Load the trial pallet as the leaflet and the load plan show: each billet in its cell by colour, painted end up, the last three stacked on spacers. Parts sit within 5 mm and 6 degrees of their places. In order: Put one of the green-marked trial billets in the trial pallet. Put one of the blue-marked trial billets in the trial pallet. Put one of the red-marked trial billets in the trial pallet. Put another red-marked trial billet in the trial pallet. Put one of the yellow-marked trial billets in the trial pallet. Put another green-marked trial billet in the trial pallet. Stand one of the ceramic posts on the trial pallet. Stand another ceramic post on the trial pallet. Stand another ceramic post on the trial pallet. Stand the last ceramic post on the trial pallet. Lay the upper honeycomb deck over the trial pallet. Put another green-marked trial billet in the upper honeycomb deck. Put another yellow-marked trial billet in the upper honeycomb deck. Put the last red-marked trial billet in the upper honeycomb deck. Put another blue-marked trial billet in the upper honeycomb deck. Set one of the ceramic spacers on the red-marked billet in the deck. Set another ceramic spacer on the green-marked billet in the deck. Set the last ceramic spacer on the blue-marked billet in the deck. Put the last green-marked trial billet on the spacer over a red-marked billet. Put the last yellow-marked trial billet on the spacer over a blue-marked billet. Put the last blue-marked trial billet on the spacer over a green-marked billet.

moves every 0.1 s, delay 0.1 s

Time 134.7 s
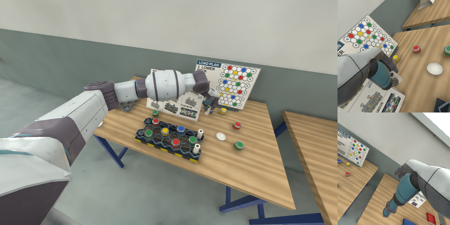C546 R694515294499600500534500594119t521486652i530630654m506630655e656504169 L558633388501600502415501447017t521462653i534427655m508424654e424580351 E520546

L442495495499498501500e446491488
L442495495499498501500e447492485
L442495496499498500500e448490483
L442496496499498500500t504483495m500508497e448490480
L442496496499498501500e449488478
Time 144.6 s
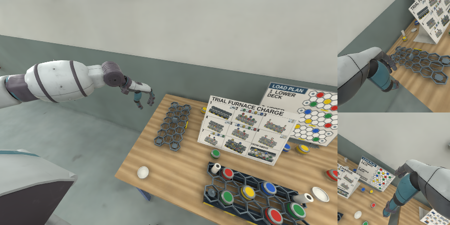C547 R694515295499600500534500594119t521486652i530630654m506630655e656504169 L467619381500600498423499436037t521471653i534413655m509414655e349554306 E520546

hold
hold
hold
L503494501t500502500i500498500m500498500
L508488503500501500500t500504500i500497500m500496500
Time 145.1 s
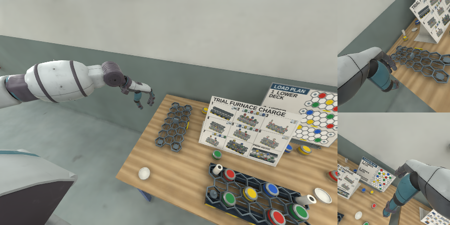C546 R694516295499600500534500594119t521486652i530630654m506630655e656504170 L467619381500600498423499436037t521471653i534413655m509413655e349554306 E520546

L522487508500503500500
L537491512500505500500
L551498516500507500500
L557502518500508500500
L559506517501508500500e545517542
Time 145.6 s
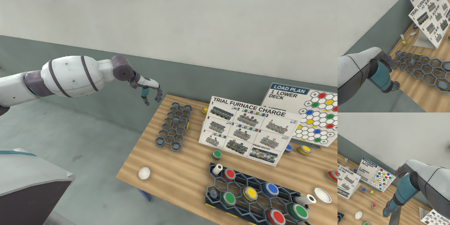C546 R694515295499600500534500594119t521486652i530630654m506630655e656503170 L483615386500600498418499442044t521474653i534410655m509410655e363560322 E520546

L558507516501507500500e546514539
L558508516501506500500
L557509516501506500500
L558510516501506500500
L558510516501506500500
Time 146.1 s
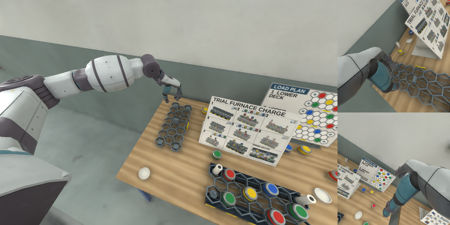C546 R694515295499600500534500594119t521486652i530630654m506630655e656503170 L515619395499600498412498453044t521474653i534410655m509410655e387568340 E520546

L558510517501505499500e552509525
L557509517501505499500
L557509517501505499500
L557510516502506500500
L557510518502506500500
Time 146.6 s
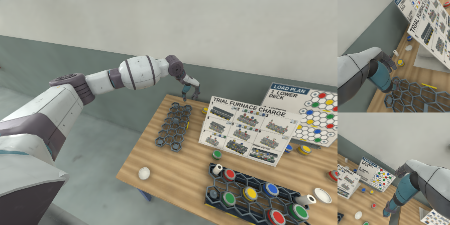C546 R694515295499600500534500594119t521486652i530630654m506630655e656503170 L541624403500600498408499461044t521474653i534410655m509410655e415573351 E520546

L557510519501506499500e559504512
L557510519501505499500
L556511519502506499500
L556511520502506500500
L555512522501506500500
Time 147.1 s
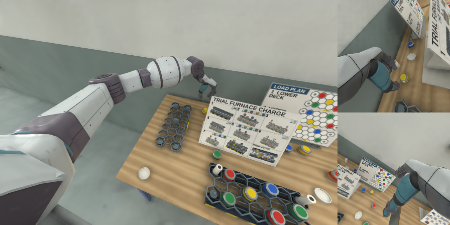C546 R694515295499600500534500594119t521486652i530630654m506630655e656503170 L573630413499600499404499472044t521474653i534410655m509410655e448575355 E520546

L554514523501507499500
L551519523502507499500
L541526520502505500500
L530528515502503500500
L515526509
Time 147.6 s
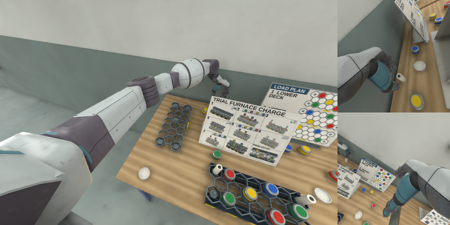C547 R694516295499600500534500594119t521486652i530630654m506630655e655503170 L595640422499600499402499482044t521474653i534410655m509410655e484575349 E520546

L505519505
L499510503
hold
L499501501
hold
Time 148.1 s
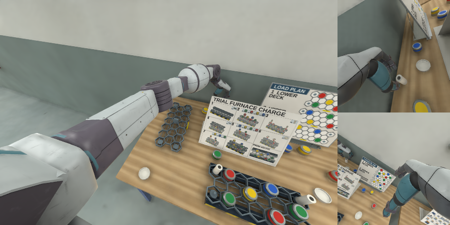C546 R694515295499600500534500594119t521486652i530630654m506630655e656504170 L597645424500600500402500482044t521474653i534410655m509410655e489577347 E520546

hold
hold
hold
L499499501
hold
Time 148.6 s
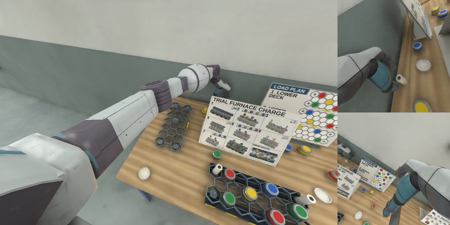C546 R694516295499600500534500594119t521486652i530630654m506630655e656504170 L597645424500600500402500482044t521474653i534410655m509410655e489577347 E520546

hold
hold
L501504496
L500508493e493504502
L499514494e496506500
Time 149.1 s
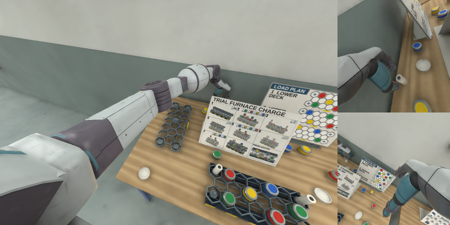C546 R694516295499600500534500594119t521486652i530630654m506630655e656504170 L597647422499600500402499482044t521474653i534410655m509410655e488578347 E520546

L500516498t500497500i500503500m500502500e502506498
L501518499t500493500i500506500m500505500
L501519499i500506500m500505500
L500515501t500495500i500506500m500505500
L500510501t500496500i500506500m500505500
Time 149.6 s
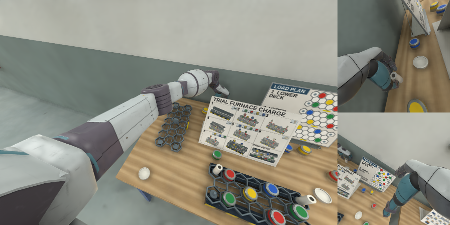C546 R694515294499600500534500594119t521486652i530630654m506630655e656504169 L597655422500600500402500482030t521467653i534418655m509416655e490581345 E520546

Lt500496500i500506500m500505500
Lt500496500i500506500m500505500
L500500500t500495500i500506500m500505500
Lt500500499i500502500m500505500
Li500501499m500505500
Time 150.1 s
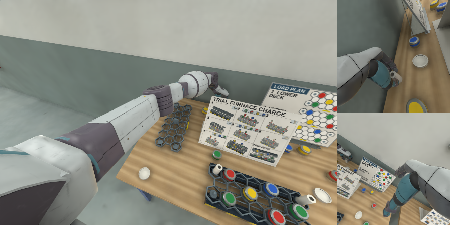C546 R694515295499600500534500594119t521486652i530630654m506630655e656504170 L597655422500600500402500482021t521464654i534423656m509423655e491581345 E520546

Lm500502500
Lt501491499i499506499m500502499
Lt501485497i499509498m500503498
Li499508498
L500496500t501486497i499508498m500505498
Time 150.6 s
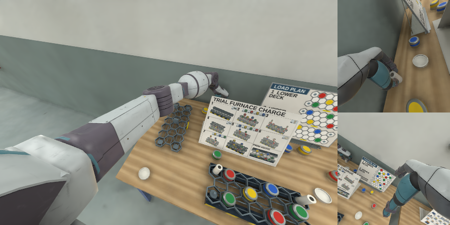C546 R694515295499600500534500594119t521486652i530630654m506630655e656504170 L597656422500600500402500482019t521463653i534425655m509424655e491581345 E520546

L500489500
L493479499500501500500
L482470498500502500500i498509497
L467468494500503500500t502486496m499506497e445494518
L455472489500504500500t502484496i498510497m499507497e433496517
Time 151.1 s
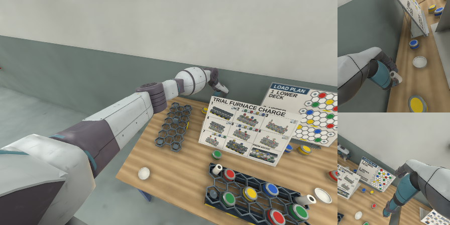C546 R694516295499600500534500594119t521486652i530630654m506630655e656504169 L589644420499600501401500485018t521463653i534425655m509424654e477579350 E520546

L446479483499506500500t503482495i498511497m500508497e428500513
L444485479498508499500i498511496e430504507
L446488474498509500500m500507497e434504503
L449490470498509500500e438503499
L451491465498510500500e441503496
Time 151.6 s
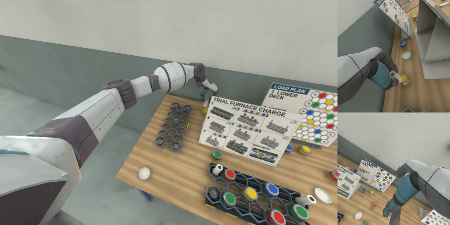C547 R694515294499600500534500594119t521486652i530630654m506630655e656504169 L565637410500600501400500497018t521463653i534425655m509425654e443580353 E520546

L453493461499510500500e444502493
L456494457499510501500e447501491
L460494454498510501500e451500489
L464495451498509500500e455500488
L469496448498509500500e459500487
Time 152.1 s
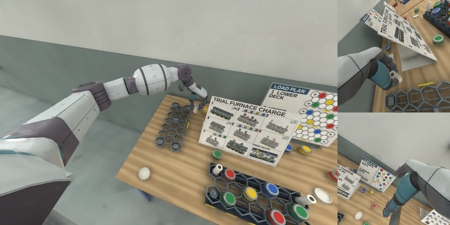C546 R694515295499600500534500594119t521486652i530630654m506630655e656504169 L544634389500600502401500513018t521463653i534425655m509425654e416580348 E520546

L473496445498509501500e464499488
L477496443498510501500e469500489
L482496442498509500500e473499490
L486495441499509500500
L490496440499509501500
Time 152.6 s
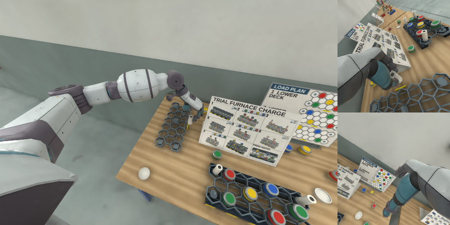C547 R694515294499600500534500594119t521486652i530630654m506630655e656504169 L533631357500600502404500529018t521463653i534425655m509425654e400580343 E520546

L494496439499509501500
L499497439498509500500
L502497439498509500500e500503499
L505497439499509500500e506503502
L508497440499509500500e512505504
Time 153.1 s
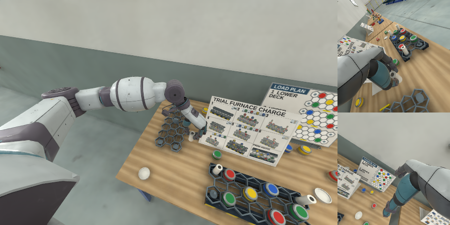C546 R694515294499600500534500594119t521486652i530630654m506630655e656504169 L532629330500600501409500542018t521463653i534425655m509425654e398581341 E520546

L512497440499509500500e519509505
L515498441499509500500e526510507
L517499441499509500500
L519501442499509500500
L522502444499509500500
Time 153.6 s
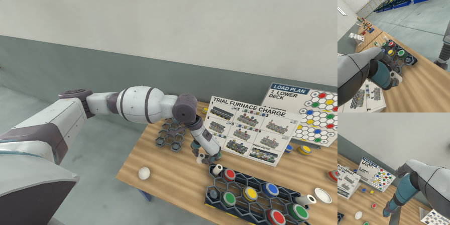C546 R694515294499600500534500594119t521486652i530630654m506630655e656503170 L541629298500600501418500557018t521463653i534425655m509425654e411587344 E520546

L525504446499508500500
L525507451500506500500
L523512458500505500500
L518514470
L511514483
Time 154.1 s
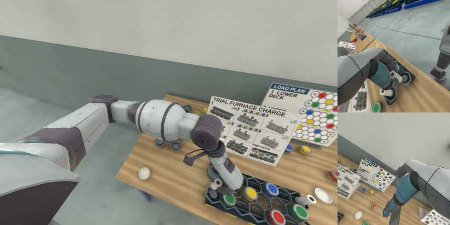C546 R694515294499600500534500594119t521486652i530630654m506630655e656503170 L551634278499600501423499564018t521463653i534425655m509425654e432596346 E520546

L504510493
hold
L499501500
hold
hold
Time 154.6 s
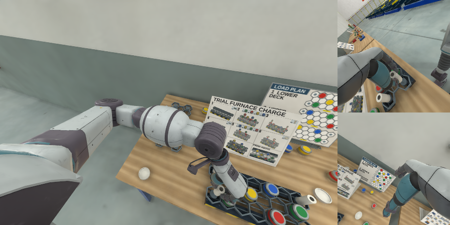C546 R694515294499600500534500594119t521486652i530630654m506630655e656504169 L552636276500600500423500564018t521463653i534425655m509425654e434598345 E520546

hold
hold
L499501500499501501500
L498504500498500502500
L498506501
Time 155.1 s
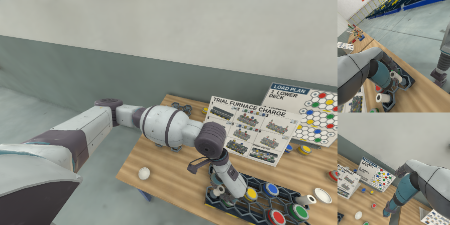C546 R694515294499600500534500594119t521486652i530630654m506630655e656504169 L552637276499600499423500564018t521463653i534425655m509425654e434598345 E520546

L499508501
L500511500
L500513499
L500513500
L500511500
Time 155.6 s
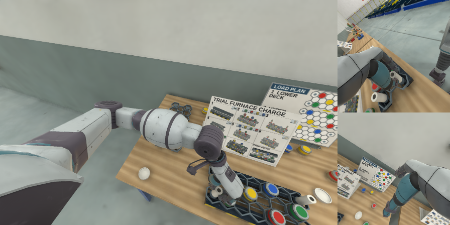C546 R694515294499600500534500594119t521486652i530630654m506630655e656504169 L551642276498600499423499564018t521463653i534425655m509425654e432601343 E520546

L500508500
L500505500t502486496i498508498m499505498
L500503500t501495499i499503499m500502499
Lt500501500i500499500m500499500
hold
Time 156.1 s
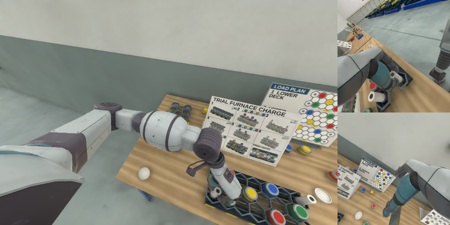C546 R694515294499600500534500594119t521486652i530630654m506630655e656504169 L551645276498600499423499564021t521465653i534423655m509424654e432602342 E520546

Lt500501500i500499500m500499500
L500501500m500499500
Lt500503500i500497500m500497500
Lt500506500i500491499m500492500
Lt500508499i500491499m500491500
Lt500504500
Lt500499500i500498500
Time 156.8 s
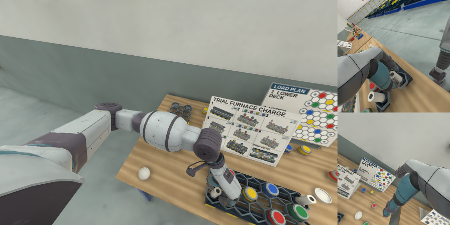C546 R694515294499600500534500594119t521486652i530630654m506630655e656504169 L551645276498600499423499564037t521472653i534414654m509415654e432602342 E520546

L500496500t500498500
L500489500e503491505
L500479502
L500470504500498500500
L498469512499493499500t500497500i500503500m500503500
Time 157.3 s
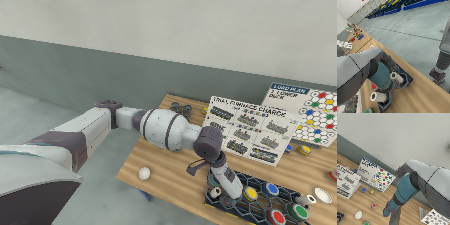C546 R694515295499600500534500594119t521486652i530630654m506630655e656504169 L551640277498600499423499564037t521470653i534413654m509414654e433598345 E520546

L495474524498487497500t500496500i500505500m500505500
L492482533498483496500t500496500
L491489536498481496500t500496500i499505500m500505500
L490494537498480496500t500496500
L490497537498480495500t500501500i499500500m500501500
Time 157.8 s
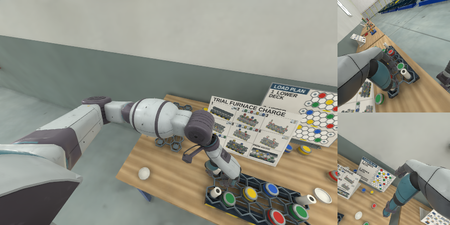C546 R694515295499600500534500594119t521486652i530630654m506630655e656504169 L549629290504600496410505542025t522465653i534420655m509420654e417595343 E520546

L489499538499480495500t500496499i500502499m500502499
L488500541500481495500t499500500i500501500m500501500
L486501543500481495500t500498500m500501500
L485502544500480495500t501493498i500503499m500504499
L484503545501480495500t502485496i499507498m500507497
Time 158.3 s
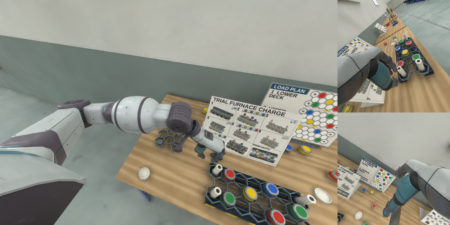C546 R694515295499600500534500594119t521486652i530630654m506630655e656504169 L543629312515599497401515506019t522462652i533422654m509422654e397594335 E520546

L484504546501480495500t500501500i500499500m500499500
L484504546502480495500t499501501i500499501m500499501e472497483
L483504545502480496500t499509503i501496502m500495502
L483504545502480496500
L482505544502480496500
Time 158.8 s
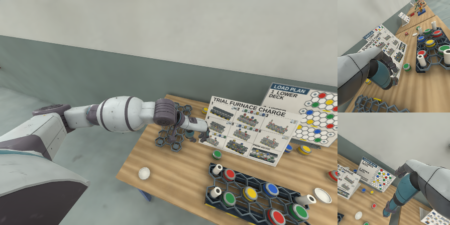C546 R694515295499600500534500594119t521486652i530630654m506630655e656504170 L535630334521598504405522476018t522460653i533422655m509422654e383594327 E520546

L483505543503480496500
L483505541504480496500
L484505539504480496500
L484505537504480496500
L485504535504479497500
